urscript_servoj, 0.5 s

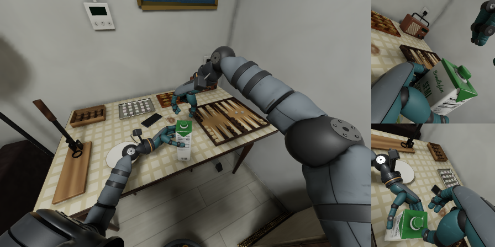R joints 102 -10 -82 41 113 -71 -33, 484 175 291, 0 0 -100, 10 99 0, 41, tips 15 19 124, 23 75 126, 7 75 125, -10 40 66, -22 39 59. L joints -4 21 14 106 84 -46 25, 476 180 157, 33 -93 -18, -94 -34 0, 78, tips 15 0 124, 21 -93 125, 4 -93 126, -12 -93 122, -27 -94 107. Torso joints 694. Camera 132 33 581, 69 27 -68, 36 -93 0
servoj([1.7782, -0.1784, -1.4343, 0.7113, 1.9761, -1.2347, -0.5785]) # right
rq_move(147) # right
set_thumb([0.015, 0.019, 0.124]) # right
set_index([0.023, 0.075, 0.126]) # right
set_middle([0.007, 0.075, 0.125]) # right
set_ring([-0.010, 0.040, 0.066]) # right
set_little([-0.022, 0.039, 0.059]) # right
servoj([-0.0687, 0.3698, 0.2504, 1.8551, 1.4652, -0.8106, 0.4403]) # left
rq_move(47) # left
set_thumb([0.015, 0.000, 0.124]) # left
set_index([0.021, -0.093, 0.125]) # left
set_middle([0.004, -0.093, 0.126]) # left
set_ring([-0.012, -0.093, 0.122]) # left
set_little([-0.027, -0.094, 0.107]) # left
set_torso([0.694])

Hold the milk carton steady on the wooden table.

servoj([1.6950, -0.1142, -1.4642, 0.8614, 1.9172, -1.1460, -0.5271]) # right
rq_move(156) # right
set_thumb([0.015, 0.020, 0.124]) # right
set_index([0.023, 0.073, 0.126]) # right
set_middle([0.006, 0.073, 0.125]) # right
set_ring([-0.010, 0.039, 0.066]) # right
set_little([-0.021, 0.039, 0.060]) # right
servoj([-0.0631, 0.3712, 0.2491, 1.8536, 1.4631, -0.8111, 0.4446]) # left
rq_move(94) # left
set_thumb([0.015, -0.010, 0.124]) # left
set_index([0.021, -0.087, 0.125]) # left
set_middle([0.004, -0.083, 0.126]) # left
set_ring([-0.012, -0.083, 0.122]) # left
set_little([-0.028, -0.086, 0.109]) # left
